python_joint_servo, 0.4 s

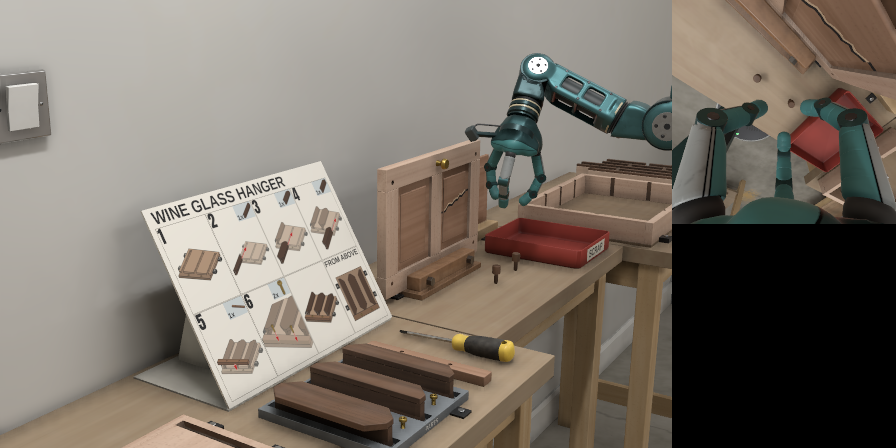R joints -72 18 97 41 -105 100, 144 419 161, 5 12 -99, 96 -28 1, 46, tips 0 -31 152, 27 16 153, -27 16 153. Torso joints 811. Base. Camera -1587 498 574, 95 14 -26, 15 -99 -1
arm.servo_j([-1.256, 0.318, 1.689, 0.718, -1.830, 1.749])
arm.gripper.move(0.046)
arm.move_thumb(0.000, -0.031, 0.152)
arm.move_index(0.027, 0.016, 0.153)
arm.move_middle(-0.027, 0.016, 0.153)
torso.move(0.811)
base.move(0.000, 0.000, 0.000)

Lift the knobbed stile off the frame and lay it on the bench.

arm.servo_j([-1.349, 0.367, 1.867, 0.619, -1.758, 2.122])
arm.move_thumb(0.000, -0.031, 0.153)
